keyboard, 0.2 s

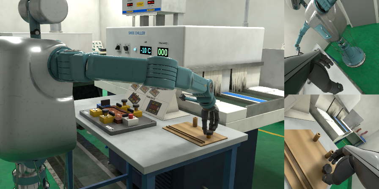R 284 396 1072, 0 100 0, 66 0 75, 45, tips 15 17 125, 24 77 125, 7 77 125. L -498 289 1590, 0 100 0, -40 0 92, 64, tips 15 -7 124, 21 -87 126, 4 -86 125. Base. Camera 442, 0 23 97, 100 -1 0

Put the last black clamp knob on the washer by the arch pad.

R> f6 s1 x17 thumb 0 9 0 index 0 -9 0 middle 0 -9 0
